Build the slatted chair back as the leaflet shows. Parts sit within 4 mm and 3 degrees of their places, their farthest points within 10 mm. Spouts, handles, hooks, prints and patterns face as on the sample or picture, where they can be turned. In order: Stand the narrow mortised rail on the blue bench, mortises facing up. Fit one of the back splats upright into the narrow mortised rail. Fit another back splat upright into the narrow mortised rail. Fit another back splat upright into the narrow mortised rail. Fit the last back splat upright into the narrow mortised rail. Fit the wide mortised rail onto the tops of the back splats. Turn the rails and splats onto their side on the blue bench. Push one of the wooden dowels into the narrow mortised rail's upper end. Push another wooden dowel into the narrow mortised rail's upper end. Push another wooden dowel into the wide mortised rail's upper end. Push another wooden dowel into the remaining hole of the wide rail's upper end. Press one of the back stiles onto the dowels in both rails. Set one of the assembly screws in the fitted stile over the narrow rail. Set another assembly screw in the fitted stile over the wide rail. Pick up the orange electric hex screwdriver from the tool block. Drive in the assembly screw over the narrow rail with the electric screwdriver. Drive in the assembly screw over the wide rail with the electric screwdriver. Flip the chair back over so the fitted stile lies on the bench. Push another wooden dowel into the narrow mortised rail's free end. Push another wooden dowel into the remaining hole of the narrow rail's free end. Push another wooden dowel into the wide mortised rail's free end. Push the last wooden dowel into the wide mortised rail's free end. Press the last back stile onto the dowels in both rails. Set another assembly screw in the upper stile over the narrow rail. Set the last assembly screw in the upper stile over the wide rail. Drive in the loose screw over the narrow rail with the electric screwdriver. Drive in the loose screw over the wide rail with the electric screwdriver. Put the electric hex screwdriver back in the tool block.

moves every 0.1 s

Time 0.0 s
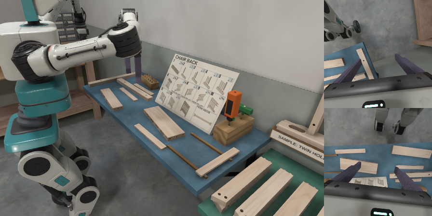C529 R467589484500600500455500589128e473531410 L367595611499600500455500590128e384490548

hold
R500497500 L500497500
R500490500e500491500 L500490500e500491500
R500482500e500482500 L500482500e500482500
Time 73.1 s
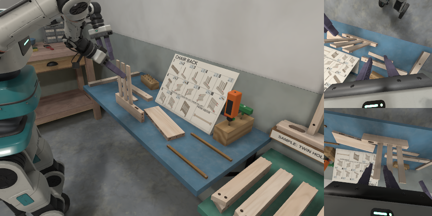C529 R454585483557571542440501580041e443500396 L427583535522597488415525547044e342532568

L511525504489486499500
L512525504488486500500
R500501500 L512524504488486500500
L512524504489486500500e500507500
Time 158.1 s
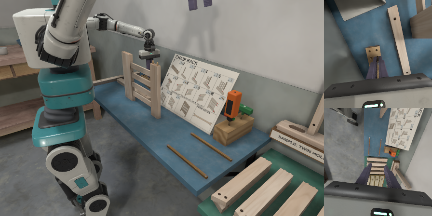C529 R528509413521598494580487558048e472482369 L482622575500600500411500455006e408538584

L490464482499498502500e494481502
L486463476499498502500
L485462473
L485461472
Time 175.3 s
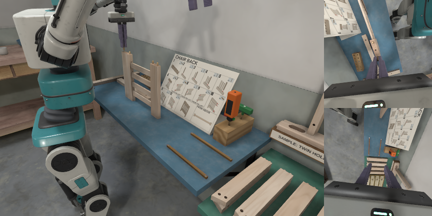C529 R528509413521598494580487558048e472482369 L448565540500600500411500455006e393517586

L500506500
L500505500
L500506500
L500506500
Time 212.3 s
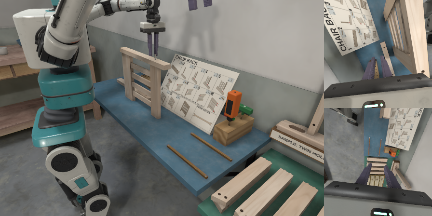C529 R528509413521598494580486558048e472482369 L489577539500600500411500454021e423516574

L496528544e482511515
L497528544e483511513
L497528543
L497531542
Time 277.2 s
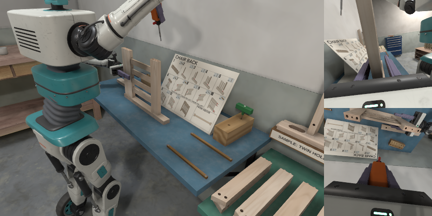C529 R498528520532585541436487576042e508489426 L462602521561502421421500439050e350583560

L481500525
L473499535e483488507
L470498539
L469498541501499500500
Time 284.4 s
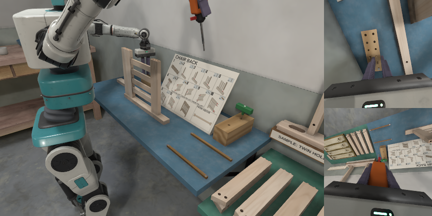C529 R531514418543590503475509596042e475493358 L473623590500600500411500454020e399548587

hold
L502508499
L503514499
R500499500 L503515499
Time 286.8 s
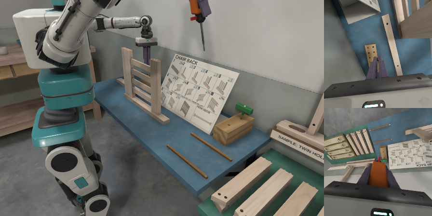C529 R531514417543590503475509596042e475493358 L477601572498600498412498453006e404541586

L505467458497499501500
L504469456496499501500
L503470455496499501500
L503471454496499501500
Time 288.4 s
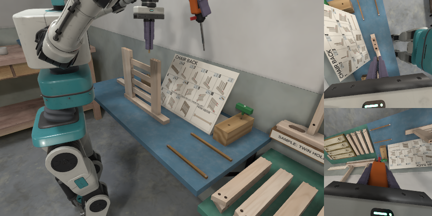C529 R531514417543590503475509596042e475493358 L488556490499600491413495451006e441511554

L522490461506502499500
L523496468507502499500e514482451
L517505480505501498500e507487468
L510510491502501498500
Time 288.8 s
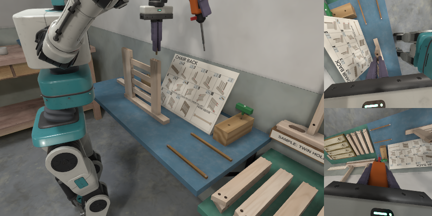C529 R532514417543590503475509596042e475493358 L495555478500600500412500453006e448504534

L504508498
L501503501500500500500
hold
hold
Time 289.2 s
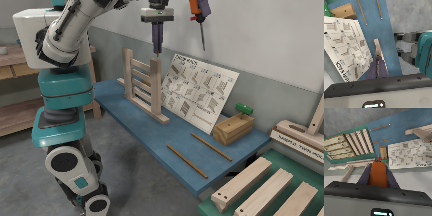C529 R531514418543590503475509596042e475493358 L496557477500600500412500453006e448505533

hold
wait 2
L500503499
L501507498
L501509499
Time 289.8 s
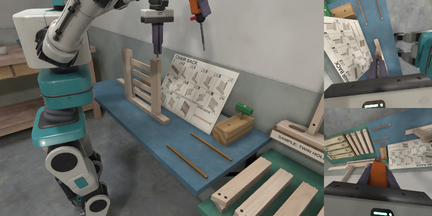C529 R531514417543590503475509596042e475493358 L496558477500600500412500453006e449506533

L500508499
L500506500
L500505500
L499505500
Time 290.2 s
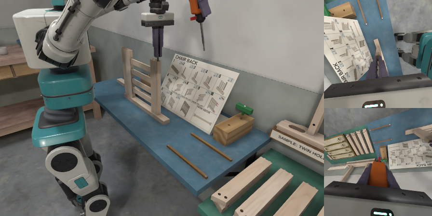C529 R531514417543590503475509596042e475493358 L497561477500600500412500453006e449507533

L499506500
hold
hold
hold
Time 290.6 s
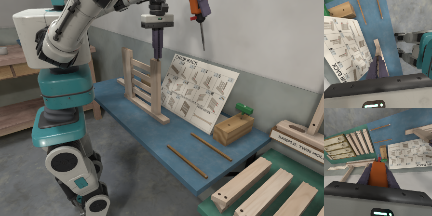C529 R531514417543590503475509596042e475493358 L497563477500600500412500453006e449508534

L500504501
L500507501
L500508501
L500508501
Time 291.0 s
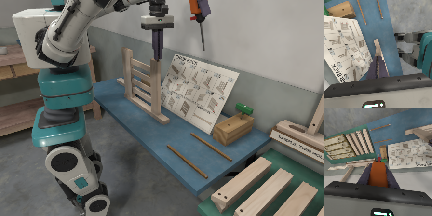C529 R531514417543590503475509596042e475493358 L497564477501600500412500453006e449508534

L500505501
L500501501500500500511
hold
hold
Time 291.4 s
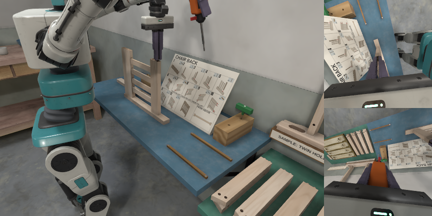C529 R532514417543590503475509596042e475493358 L497564477501600500412500453006e449508534

hold
hold
hold
L500498500
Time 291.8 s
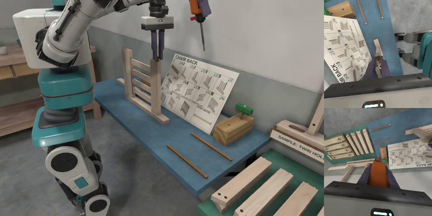C529 R532514417543590503475509596042e475493358 L497565477501600500412500453017e449509535

L500492500
L500486499
L499487499
L499491500
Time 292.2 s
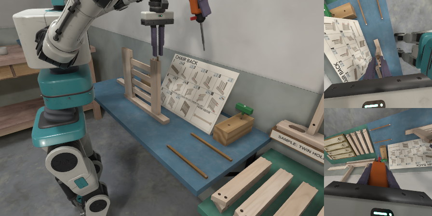C529 R531514417543590503475509596042e475493358 L497560477501600500412500453017e449507534

L500495501
hold
hold
L500500500500500500483
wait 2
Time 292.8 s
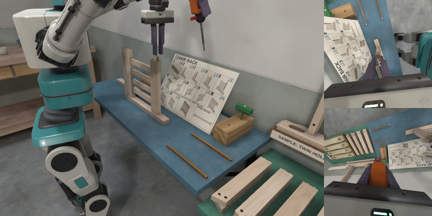C529 R531514418543590503475509596042e475493358 L497559477501600500412500453017e449506533

hold
hold
hold
L499501500
L499505500
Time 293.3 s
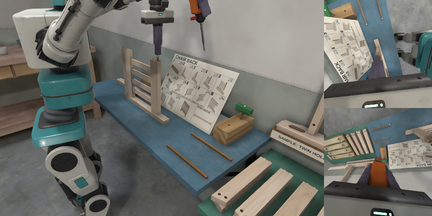C529 R531514417543590503475509596042e475493358 L497559477501600500412500453000e449506533

L500508500
L500509500
L500509500
L500513500
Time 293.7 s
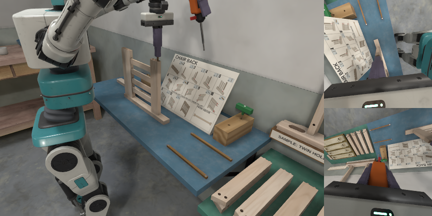C529 R531514417543590503475509596042e475493358 L497561477501600500412501453000e449507534

L500515501
L500516501
L500517501
hold
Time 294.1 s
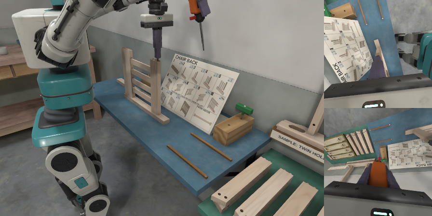C529 R531514417543590503475509596042e475493358 L497562477502600499412501453000e449508535

R502500501500500501500
hold
hold
L500503502
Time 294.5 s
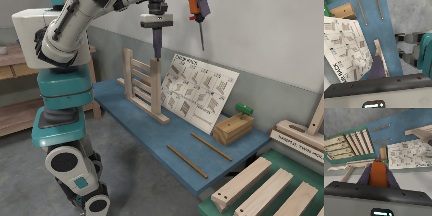C529 R531514417543590503475508596042e475493358 L497562477502600499412501453000e449508535

L500489506501500502520
L498482522
L494483539
L492495548
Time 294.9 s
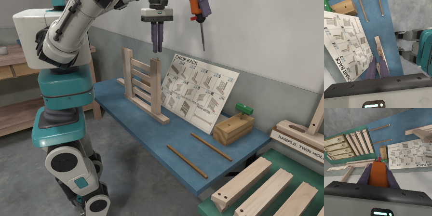C529 R531514417543590503475508596042e475493358 L496557486500600500412500453020e446506540

L493506550
L494514550
L494517549
L494520547
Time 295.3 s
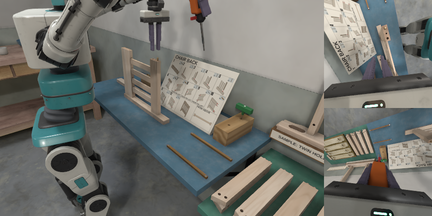C529 R532514418543590503475508596042e475493358 L493561505501600500412500453020e438510558

L494522546e479513530
L494524546e477512528
L494524546
L494524546
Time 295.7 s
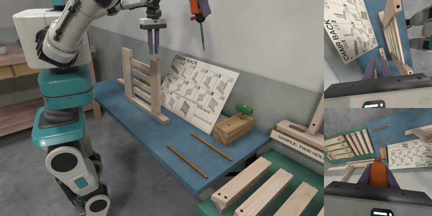C529 R531514418543590503475508596042e475493358 L490571526500600500412500453020e428517570

L494524545
L494524545500501500500
L494525545
L495526545
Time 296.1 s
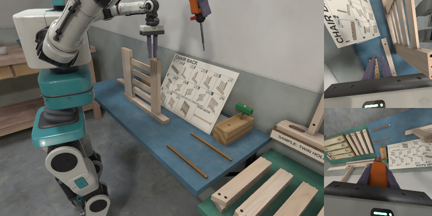C529 R531514418543590503475508596042e475493358 L487583549500600500411500454020e419524579

L495526545
L494527544
L494528542
L495530541
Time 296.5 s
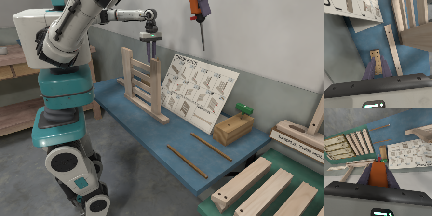C529 R531514418543590503475508596042e475493358 L485595568500600500411500454020e411530583

L496533540
L496536538e494511503
L496536535
L496535530
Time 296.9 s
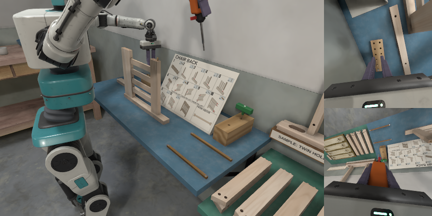C529 R531514418543590503475508596042e475493358 L483611585500600500411500454020e408535585

L497533524
L498526515
L499519507
L500510502
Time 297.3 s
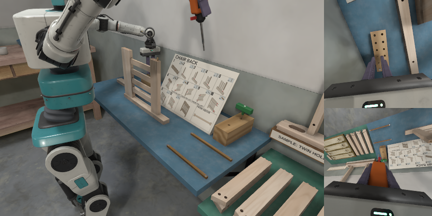C529 R531514418543590503475508596042e475493358 L482623592500600500411500454020e408540584

L500503500
L500500500
hold
hold
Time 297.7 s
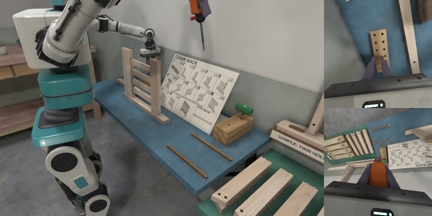C529 R531514418543590503475508596042e475493358 L482623592500600500411500454020e408541584

L500507500
L500513500
L500514500
L500511500
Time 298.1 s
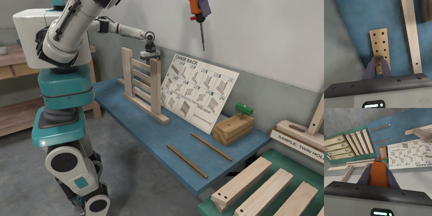C529 R531514418543590503475508596042e475493358 L482628593500600500411500454020e409543584

L500507500
hold
hold
L500499499499500500480
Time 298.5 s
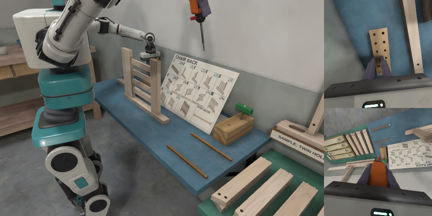C529 R531514418543590503475508596042e475493358 L482630593500600500411500454020e409543584

hold
L499500500
hold
hold
hold
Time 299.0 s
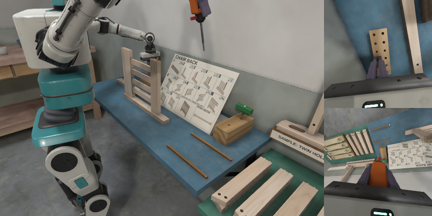C529 R531514418543590503475508596042e475493358 L482629592500600499411500454006e409543584

L500486500
L500471499
L501465490500499500500
L501467478500498501500
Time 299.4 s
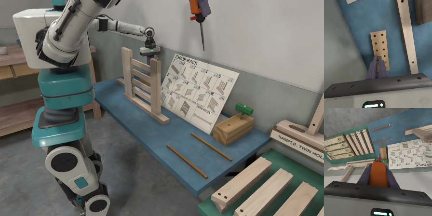C529 R531514418543590503475508596042e475493358 L482621592500600500411500454006e408540585

L502469467499499502500
L503469459499499502500
L503469455e506485497
L502469454e508484496
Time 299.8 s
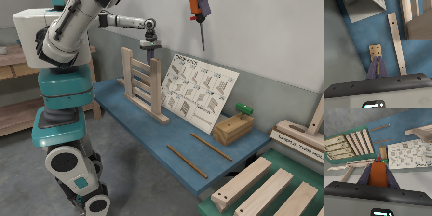C529 R531514418543590503475508596042e475493358 L483607576499600499412498452006e410534584

L502470454e512485494
L503470455
L504469456499501500500
L504469455499501499500
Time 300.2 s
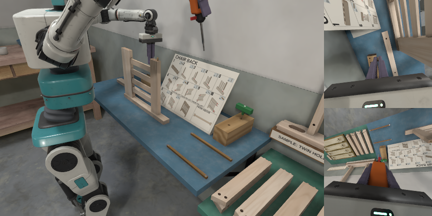C529 R531514418543590503475508596042e475493358 L485592554499600499412498452006e415527581

L505470455500501499500
L505469456500502499500
L506469456500502499500
L506470456
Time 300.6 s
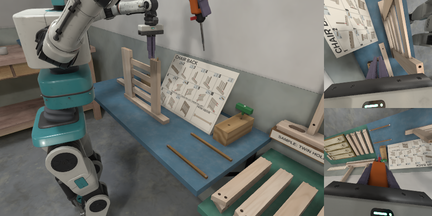C529 R531514418543590503475508596042e475493358 L487578534501600499411500454006e424521574

L506470455500501499500
L506470455500502499500e521478474
L505472454
L505473453
